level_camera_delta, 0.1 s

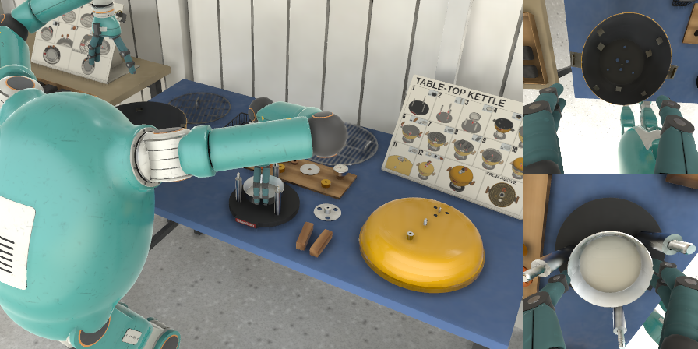R 0 922 1271, 1 100 -1, -11 -1 -99, 104, tips 0 -62 146, 12 59 146, -12 59 147. L -440 676 1547, 0 100 0, 86 0 -51, 126, tips 0 75 145, 12 -74 147, -12 -74 147. Base. Camera 987, 0 57 82, 100 1 0

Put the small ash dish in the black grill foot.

R500516500500500500485t500517502i500486501m500487501 L500500500 B500500500
